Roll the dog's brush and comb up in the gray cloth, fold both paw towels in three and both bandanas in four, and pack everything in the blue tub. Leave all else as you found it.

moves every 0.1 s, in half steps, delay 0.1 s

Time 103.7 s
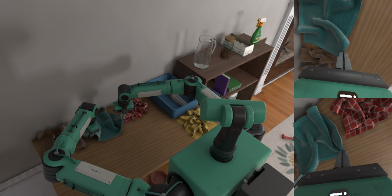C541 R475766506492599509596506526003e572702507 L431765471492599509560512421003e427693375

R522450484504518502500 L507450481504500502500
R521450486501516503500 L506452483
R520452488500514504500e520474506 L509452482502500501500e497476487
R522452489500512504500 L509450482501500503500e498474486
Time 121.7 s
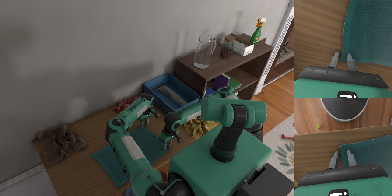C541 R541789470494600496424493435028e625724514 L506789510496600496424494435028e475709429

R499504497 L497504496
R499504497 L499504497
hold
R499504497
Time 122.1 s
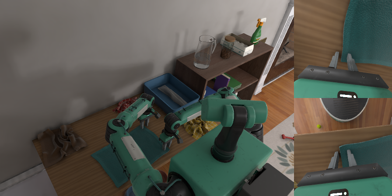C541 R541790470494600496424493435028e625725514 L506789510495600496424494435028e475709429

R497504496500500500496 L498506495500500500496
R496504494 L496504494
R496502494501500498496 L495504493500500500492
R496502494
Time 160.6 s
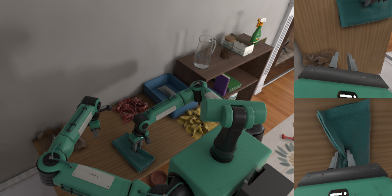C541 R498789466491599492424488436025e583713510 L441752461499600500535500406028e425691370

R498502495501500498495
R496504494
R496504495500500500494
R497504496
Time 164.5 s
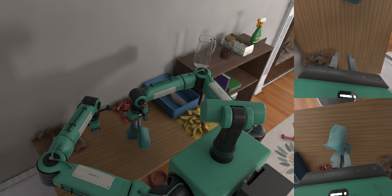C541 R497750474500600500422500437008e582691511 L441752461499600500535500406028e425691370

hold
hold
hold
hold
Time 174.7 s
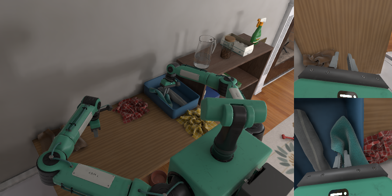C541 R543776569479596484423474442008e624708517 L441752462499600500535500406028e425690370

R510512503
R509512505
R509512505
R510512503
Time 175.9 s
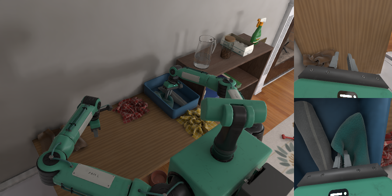C541 R548784574479596484423474442008e624712517 L441752462499600500535500406028e425690370

hold
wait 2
R501496498
R499492497501500498500
R500484496
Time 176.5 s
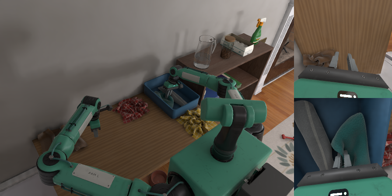C541 R549784574480597484423474442008e624712517 L441752462499600500535500406028e425690370

R499474493504500497500
R499466493505500496500
R498462490505500494500
R499464488504500493500
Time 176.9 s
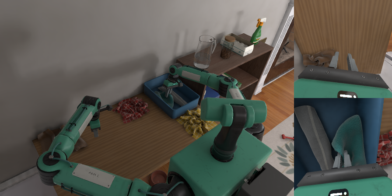C541 R548779573482597486422477441008e625710517 L441752462499600500535500406028e425690370

R499464488503500495500
R497464487505500496500e495478504
R500464487505500496500
R499464484503498495500
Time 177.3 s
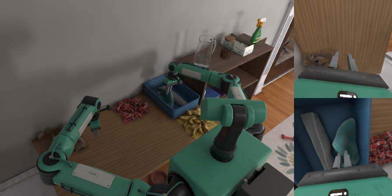C541 R548772571486598489421482441008e626706518 L441752462499600500535500406028e425690370

R501466485503500495500
R499466484504500497500
R503466481504500497500
R501464480503500495500
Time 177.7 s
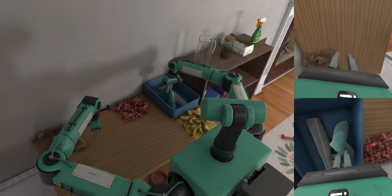C541 R548765568489599491421486440008e629702518 L441752462499600500535500406028e425690370

R501464480503500495500
R502466479503500495500
R505470478503500495500
R503470477505500496500
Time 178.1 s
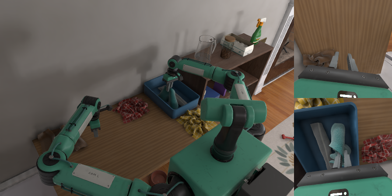C541 R548758564492599494421490440008e631699518 L441752462499600500535500406028e425690370

R504474475503500495500
R505474473501500494500e499484502
R506476471499500493500e496482500
R507478470498498490500
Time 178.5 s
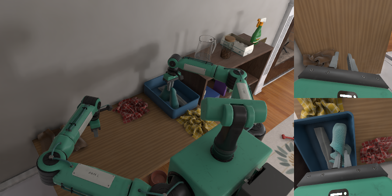C541 R549753560496600495420494440008e633696517 L441752462499600500535500406028e425690370

R508482468497500487500
R507482465497500487500
R506488471498500490500
R505492482
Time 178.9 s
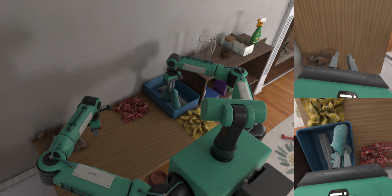C541 R550750553504600494420499440008e633693517 L441752462499600500535500406028e425690370

R503494490499500497500
hold
hold
R501498498
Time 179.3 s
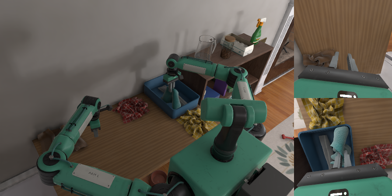C541 R551749552506600493420500440008e633693517 L441752462499600500535500406028e425690370

hold
hold
hold
hold
hold
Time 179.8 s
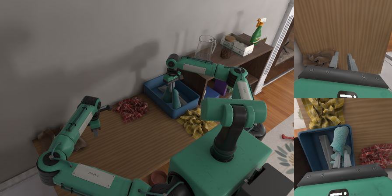C541 R551749552506600493420500440008e633693517 L441752462499600500535500406028e425690370

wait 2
R502482496502500501500
R501464494504498502500
R502440487505498503500
R500428482505498503500
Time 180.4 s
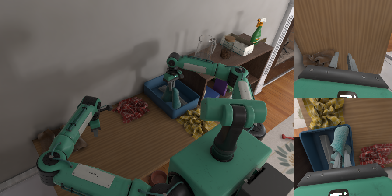C541 R551746552505600494421500439008e634692517 L441752462499600500535500406028e425690370

R498426479507498504500e504470497
R495438475507498504500e504474497
R494456472505498503500e504482497
R494474468504500502500
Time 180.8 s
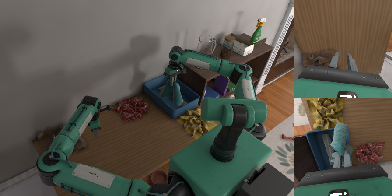C541 R550732548502600499421501438008e636686516 L441752462499600500535500406028e425690370

R489488461502500501500
R484496453
R476498442
R470498435
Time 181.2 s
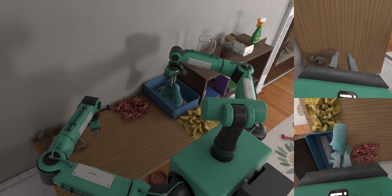C541 R548729540501600500422501438008e637685516 L441752462499600500535500406028e425690370

R465498428
R461500424e469492504
R456500419
R454498415
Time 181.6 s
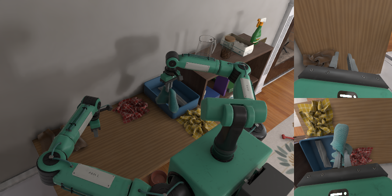C541 R541729526501600500422501438008e632684517 L441752462499600500535500406028e425690370

R453496413
R453498413
R456498415e443494502
R457498417e444490500
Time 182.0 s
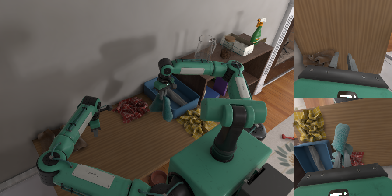C541 R531729508501600500422501438008e622683517 L441752462499600500535500406028e425690370

R460498421e445488498
R462500424
R463502427
R463504427
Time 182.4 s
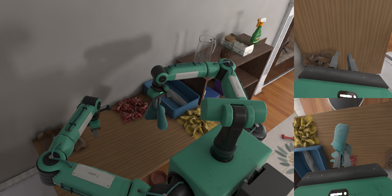C541 R522729491501600500422501438008e610681517 L441752462499600500535500406028e425690370

R464506425
R464510425
R464512425
R464514425e436500485
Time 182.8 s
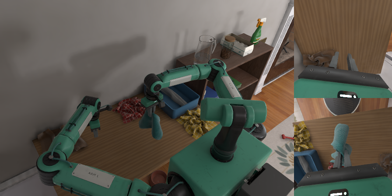C541 R514731476501600500422501438008e597680515 L441752461499600500535500406028e425690370

R466518426e435502482
R467520429e438506481
R468522432e439510480
R469522434e439506475
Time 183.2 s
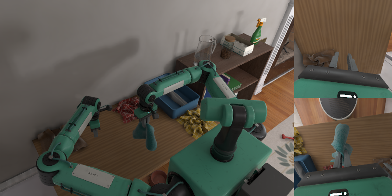C541 R507735460501600501421501438008e583681511 L440752461499600500535500406028e425690370

R470522440
R473522448
R478522455 L503496499
R481524463
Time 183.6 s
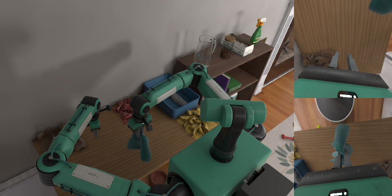C541 R500740448501600501422501438008e571682505 L440752461499600500535500406028e425690370

R482526468
R485530472
R486532475
R488534480
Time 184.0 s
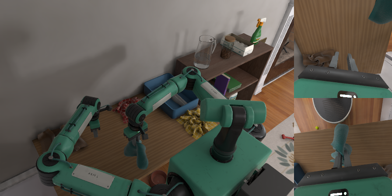C541 R496746440501600500422501438008e564685501 L440752461499600500535500406028e425690370

R494532486
R499530493499500502500
R501524503498500504500
R501522512
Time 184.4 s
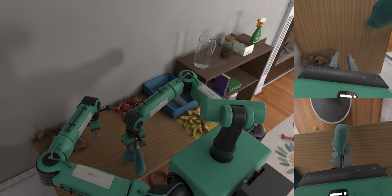C541 R493753437501600500422501438008e561690500 L440752461499600500535500406028e425690370

R501520521498500504500
R501518525498500504500
R501518530498498504500
R501518530498500504500
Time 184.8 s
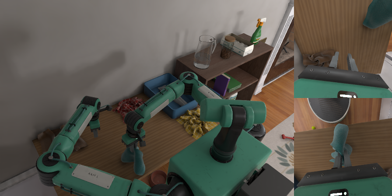C541 R493757440498600499421498438008e564693502 L440752461499600500535500406028e425690370

R501516530498500504500
R501516528498500504500e519508512
R502516526498500504500
R502516526498500504500
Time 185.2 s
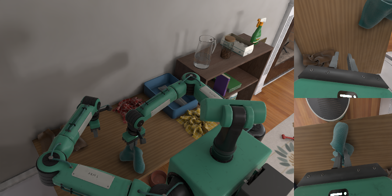C541 R492761447496600497422495438008e568696504 L440752461499600500535500406028e425690370

R501516525498500504500
R501516525498500504500
R501516525498500504500
R502516526498500504500
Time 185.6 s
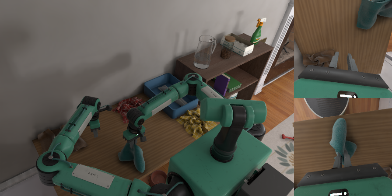C541 R492766453494600495422492438008e572698506 L440752461499600500535500406028e425690370

R502516526496500503500
R501514525496500503500
R500514527498500504500
R500514527497500505500
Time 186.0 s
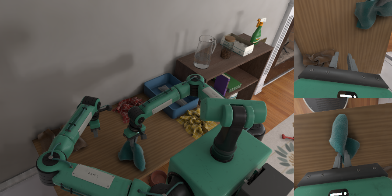C541 R492769458492599493422490438008e575701508 L440752461499600500535500406028e425690370

R501516525
R500516527498500504500
R498516526498500504500
R498516526497500505500
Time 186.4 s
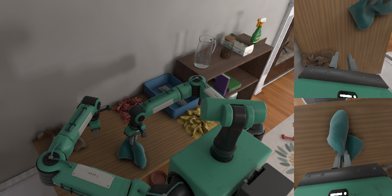C541 R491773464490599492422487438008e579704510 L440752461499600500535500406028e425690370

R499516524
R500516527498500504500
R498516526498500504500e510508503
R498514526498500504500
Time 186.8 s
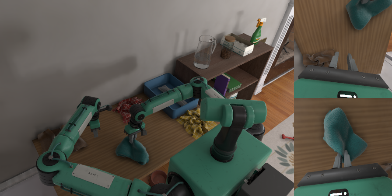C541 R491777470487599490423484439008e582707511 L440752461499600500535500406028e425690370

R496514525498500504500
R496514525497500505500
R496512525
R498510526498500504500
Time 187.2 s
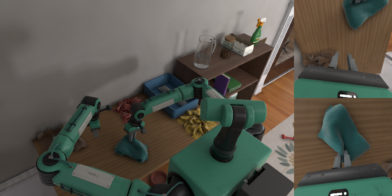C541 R489780475485598489423481439008e584709511 L440752461499600500535500406028e425690370

R496510525498500504500
R494510524498500504500
R494508521
R494506524499500502500
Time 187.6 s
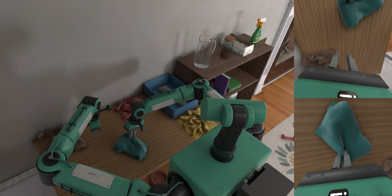C541 R488783481483598487424478439008e585711511 L441752461499600500535500406028e425690370

R494506524
R494506524498500504500
R494504515
R497502510
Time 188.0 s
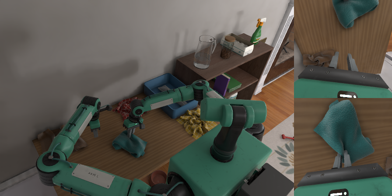C541 R486785486482597486424477439008e586713511 L440752461499600500535500406028e425690370

hold
hold
hold
R504498502500500500506
R504496502498500499520
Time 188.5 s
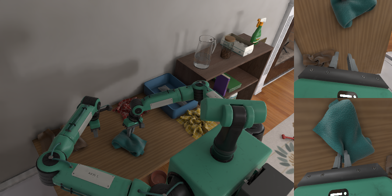C541 R486785487481597486424476439008e586713511 L441752461499600500535500406028e425690370

R504494502
R504494500499502502500
hold
hold
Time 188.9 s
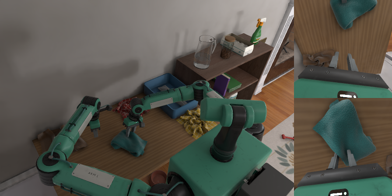C541 R486785488482597485424476440028e586713511 L440752461499600500535500406028e425690370

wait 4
R504500502
Re494496499
hold
hold
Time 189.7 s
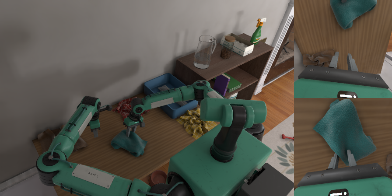C541 R487785488481597485424476440028e587713512 L441752461499600500535500406028e425690370

hold
R503490499501500498500
R504480500
R506470501504498497500
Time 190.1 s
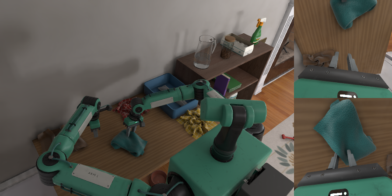C541 R487784488482597485423476440028e587712512 L440752461499600500535500406028e425690370

R510466503505498494500
R510464503505500494500
R510468503505498494500
R513472502505488494500
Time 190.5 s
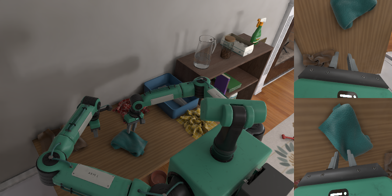C541 R488777489485598488423481439028e586708512 L441752461499600500535500406028e425690370

R514476498507476495504
R517476493506468496500
R523478487506466496500
R528478485507464495500e499476502
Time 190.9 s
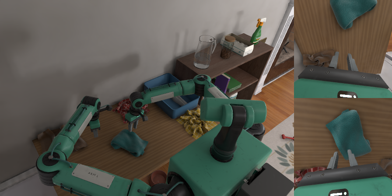C541 R490773489490599490433486427032e586704512 L440752461499600500535500406028e425690370

R530480482509464496504
R532480478507464495500
R532482478507464495500
R530486477506464496500
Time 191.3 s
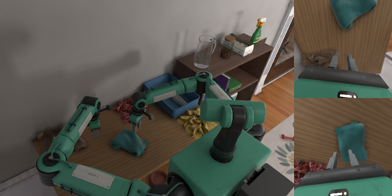C541 R497768485496600494457493410036e587699513 L440752461499600500535500406028e425691370

R528488476506464496504
R525492477507464495500
R522494480507462495500
R518496482505462498500
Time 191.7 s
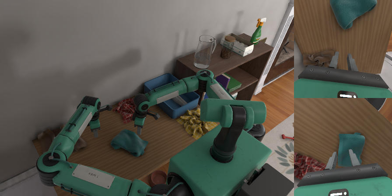C541 R502766481499600498479498402040e588697514 L441752461499600500535500406028e425691370

R515498483503464499500e500492500
R515498483500464500500
R514498482500462500504
R514500482500462500500
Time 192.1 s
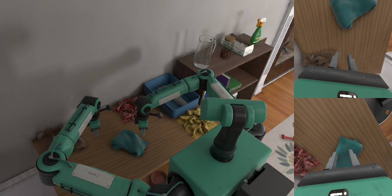C541 R505766477500600500510500400040e588695514 L441752461499600500535500406028e425690370

R513498484500464500500
R512498486500464500500
R512498486500464500500
R510498485500462500500
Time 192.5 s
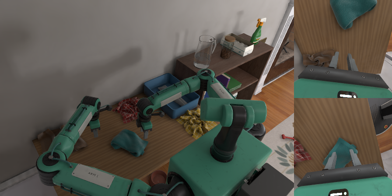C541 R507766474500600500536500407044e589696514 L441752461499600500535500406028e425690370

R508498484500462500504e498494499
R507500486500462500500
R506498488501466498500
R505498489501474498500
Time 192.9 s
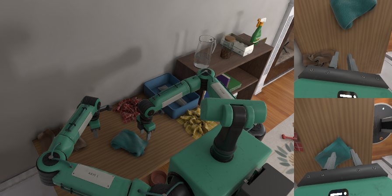C541 R509766471500600500558500418048e589695514 L441752461499600500535500406028e425690370

R504498493500482500500
hold
hold
hold
